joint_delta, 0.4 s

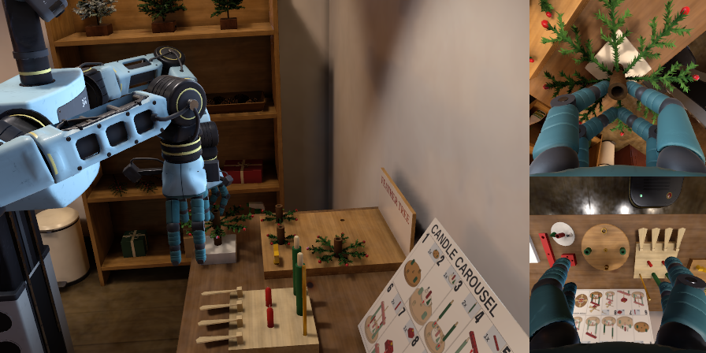R joints 142 79 -126 122 106 -99 -49, 376 -328 356, 0 0 -100, 0 100 0, 112, tips 19 -66 131, 19 66 131, -19 66 131, -19 -66 131. L joints 99 53 -124 125 -102 64 -62, 362 189 131, 0 0 -100, -71 -71 0, 15, tips 19 16 130, 19 -16 130, -19 -6 126, -19 6 127. Torso joints 787. Base. Camera 477 -1034 752, 3 92 -39, 100 -5 -5

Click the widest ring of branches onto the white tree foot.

R502499502498503497500500 L484499498495483492504485t500486494i500524489m500511494r500488493 T498 B500500500
